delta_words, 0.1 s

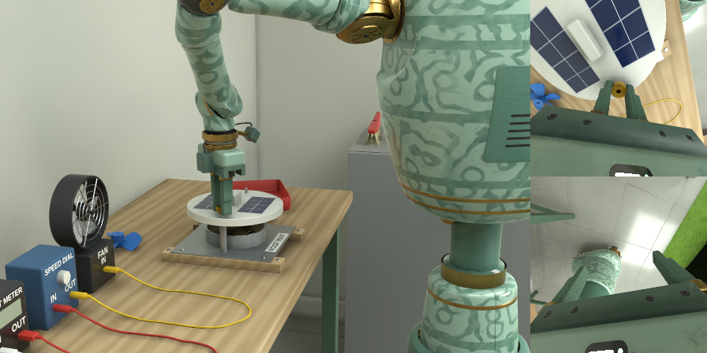R 601 554 1761, 0 100 0, 97 0 25, 110. L -89 427 1329, 0 100 0, 52 0 -85, 23. Base. Camera 545, 0 27 96, 100 1 0

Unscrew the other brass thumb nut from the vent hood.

R right 0 L up 1 ccw 17 close 23 B500500500
